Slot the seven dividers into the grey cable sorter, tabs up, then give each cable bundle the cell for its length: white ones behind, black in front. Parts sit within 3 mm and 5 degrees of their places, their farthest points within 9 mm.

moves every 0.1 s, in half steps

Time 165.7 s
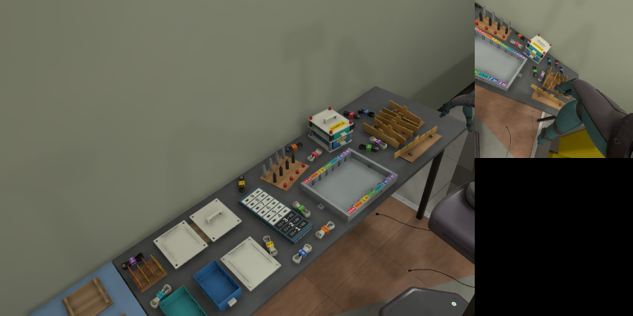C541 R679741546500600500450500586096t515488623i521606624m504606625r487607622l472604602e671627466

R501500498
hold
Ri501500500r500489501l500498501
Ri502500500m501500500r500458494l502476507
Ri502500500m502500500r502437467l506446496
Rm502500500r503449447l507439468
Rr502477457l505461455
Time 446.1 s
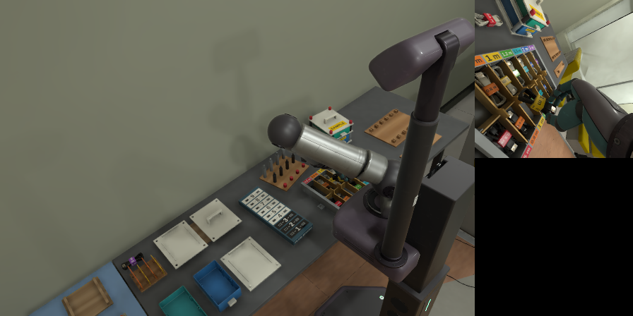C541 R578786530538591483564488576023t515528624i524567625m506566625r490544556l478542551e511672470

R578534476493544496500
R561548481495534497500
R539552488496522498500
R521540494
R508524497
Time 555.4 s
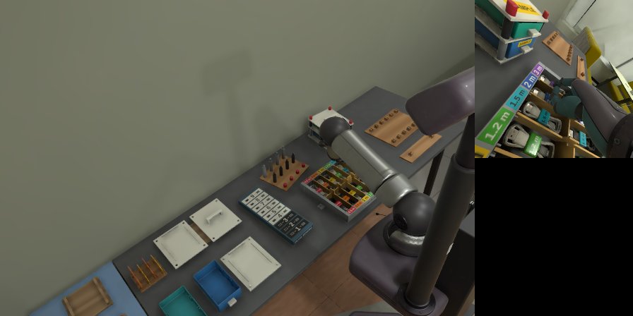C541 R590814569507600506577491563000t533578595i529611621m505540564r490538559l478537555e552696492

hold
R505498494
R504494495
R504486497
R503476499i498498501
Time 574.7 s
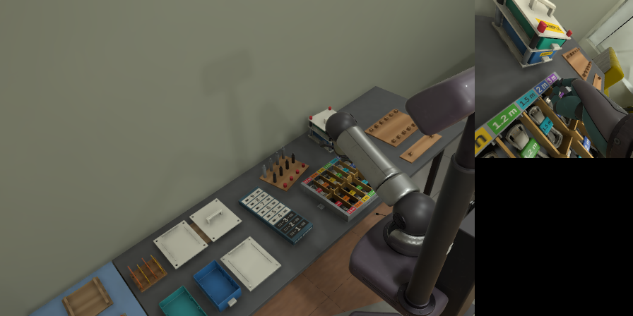C541 R587813575503600504555495584000t533578595i529610622m505540564r490538559l478537555e557694495

hold
R502508496i500499500
R503506495i500499499
R504506493
R504504491
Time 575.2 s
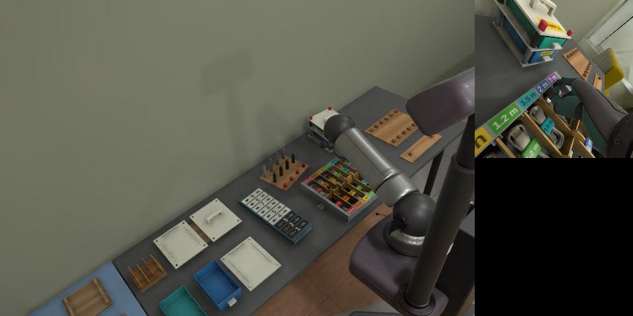C541 R587814575503600505554494584000t533578595i529611620m505540564r490538559l478537555e556696494

hold
Ri500498501
R504500493i499496502
R503498495
R503496495i499498501
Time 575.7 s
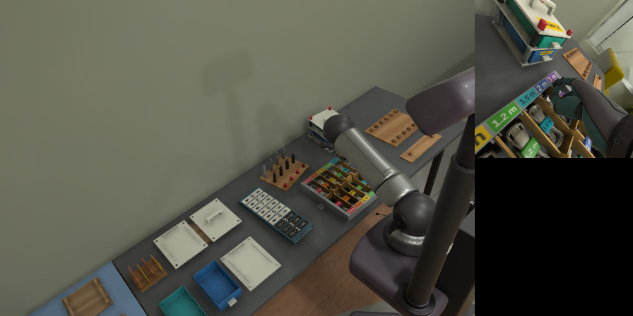C541 R588814574503600505554494584000t533578595i530611620m505540564r490538559l478537555e555695494

R503494495i499497502
R503490495i498497502
R502482496
R502472496i498497501
R501462498i500499500
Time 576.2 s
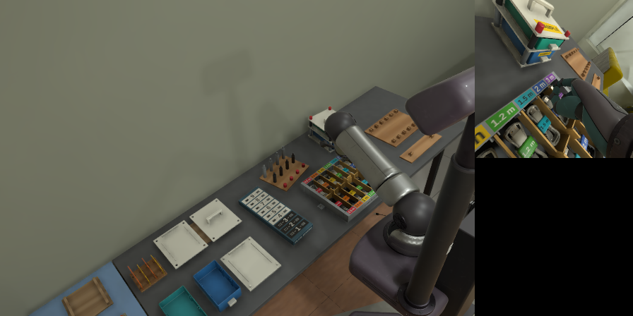C541 R588811574503600504555495584000t533578595i528608622m505540564r490538559l478537555e556693494

R501458498i501501499
R500466500
R501480498
hold
hold
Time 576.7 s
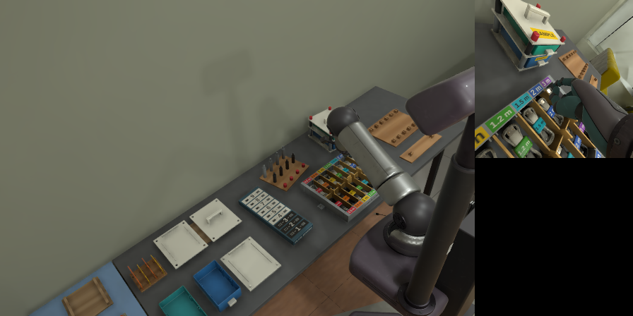C541 R588806574503600504555495584000t533578595i529609621m505540564r490538559l478537555e558688493

hold
R500484496500504500500
R500474491500510500500
R499472479500522500500
R496482467500532500500
R494492457500542500500
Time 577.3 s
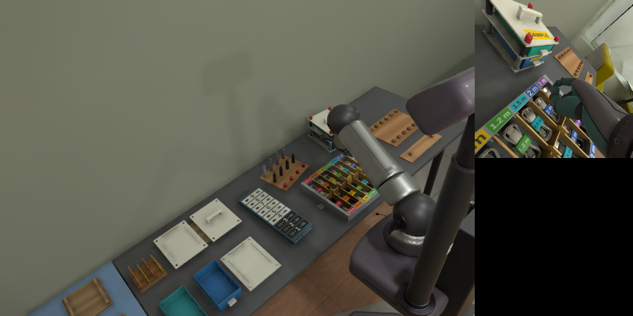C541 R588803571503600504562495578000t533578595i529610621m505540564r490538559l478537555e557684492

R496498454500546500500
R496498454500548500500
R496498454500548500500
R496498454500548500500e492496494
R496502454500548500500
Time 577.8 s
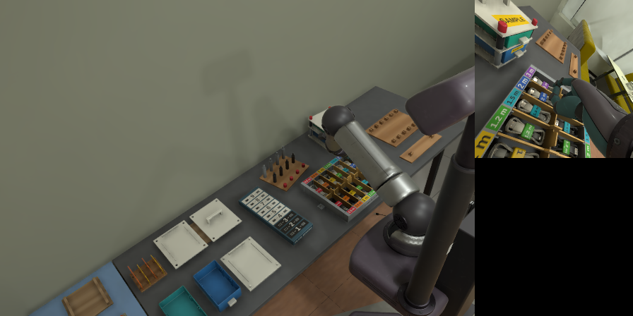C541 R587803563504600503583495555000t533578595i529610621m505540564r490538559l478537555e553683489

R498516459500542500500
R498532468498532499500
R499544479498520499500
R499548488
R502544492
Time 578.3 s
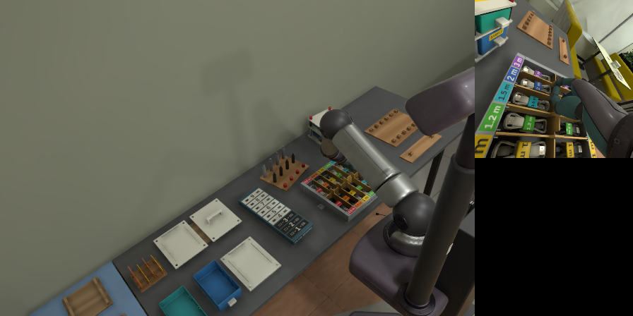C541 R586808557505600501593495536000t533578595i529610621m505540564r490538559l478537555e552688490

R503536495
R504526495
R502518496
R499512497
R496508498
